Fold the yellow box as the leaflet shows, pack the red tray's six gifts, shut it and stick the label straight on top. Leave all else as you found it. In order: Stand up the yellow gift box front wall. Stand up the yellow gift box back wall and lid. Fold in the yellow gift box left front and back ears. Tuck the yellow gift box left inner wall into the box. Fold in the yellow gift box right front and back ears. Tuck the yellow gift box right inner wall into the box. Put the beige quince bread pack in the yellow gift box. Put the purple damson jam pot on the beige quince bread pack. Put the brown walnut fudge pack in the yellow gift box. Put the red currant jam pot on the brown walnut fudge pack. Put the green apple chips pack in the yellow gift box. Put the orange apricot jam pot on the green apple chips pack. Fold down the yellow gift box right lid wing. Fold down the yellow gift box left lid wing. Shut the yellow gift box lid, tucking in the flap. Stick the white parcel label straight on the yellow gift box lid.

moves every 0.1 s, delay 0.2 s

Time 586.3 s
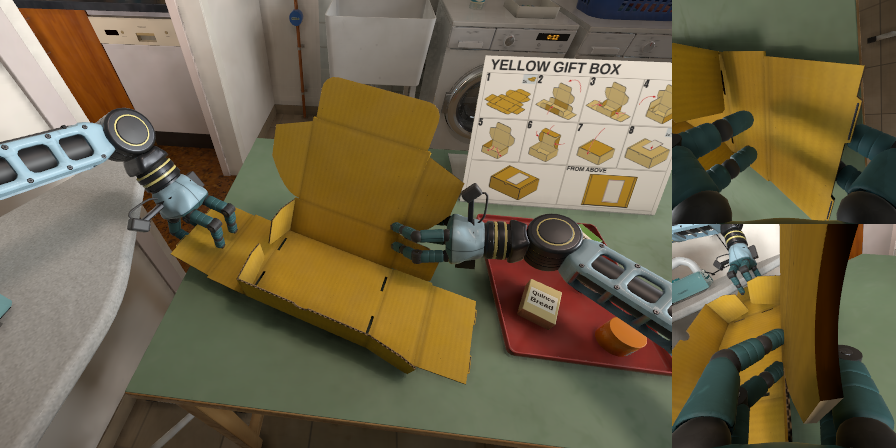C547 R528603338408525529536532587000t519495629i519508630m481507631r481494630e616583255 L447609341543589482418547534049t519533616i519467616m481467616r481533616e390549283 E502547

R495510500497500492500e499492510 L551463478506500516500
R495510499498500492500 L556472476506501515500
R495507495504500491500 L557483475505501514500
R495504491511499491500 L555492476505501513500e538476521
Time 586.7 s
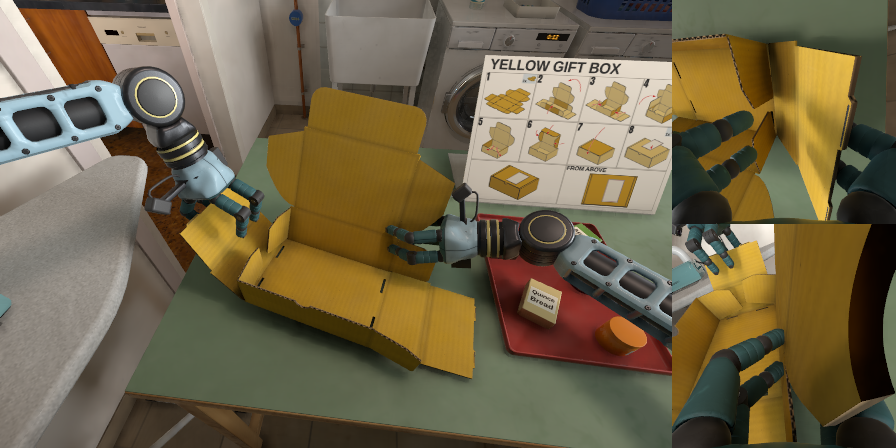C547 R526606338410532528538532587000t519495629i519508630m481507631r481494630e616582258 L460595336526596489411528537049t519533616i519467616m481467616r481534617e393539285 E502547

R495504488516499491500 L547502480504500510500e535482518
R496504488516499492500 L537510484503500507500
R496505491512499494500 L522517490502500505500r500499499
L510521495502500503500
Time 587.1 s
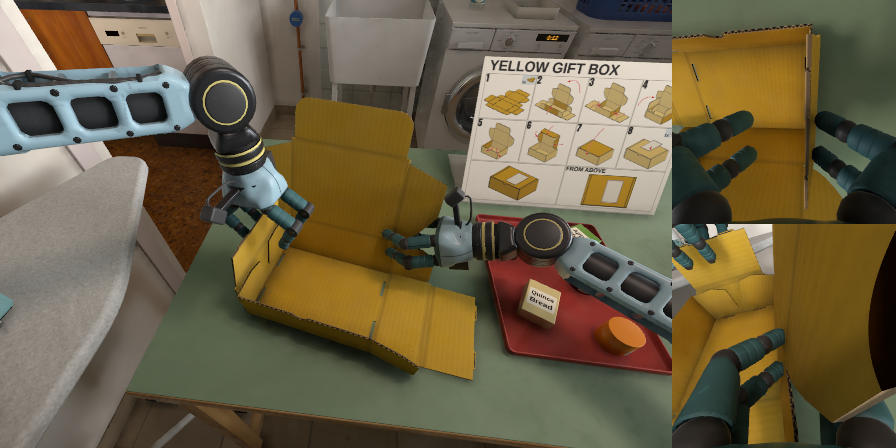C547 R525606337413537532541519589000t519496629i519508630m481506631r481494630e617579258 L477593329512599495408513538049t519533616i519467616m481467616r481533617e405531291 E502547

L499522500
L489518504t500499500i500501500m500501500r500499500
R499507498 L475497510499500497500t500499499i500501499m500501499r500499500
L460475516497501495500r500499500
